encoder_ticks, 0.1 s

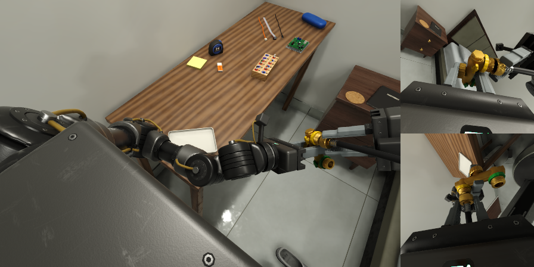R joints 80 32 -75 101 -55 28 -6, 479 -18 263, -27 79 -55, -23 -61 -76, 30. L joints 33 26 -77 127 37 -45 -120, 501 0 202, 80 -59 -13, -38 -66 64, 36. Torso joints 717. Camera 108 45 644, 46 37 -81, 62 -78 0
2954,2412,1198,3196,1422,2370,1974,30,2418,2349,1168,3494,2465,1536,684,36,717

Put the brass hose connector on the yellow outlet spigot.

3042,2366,1136,3174,1353,2374,1839,0,2418,2349,1168,3494,2465,1536,683,0,717
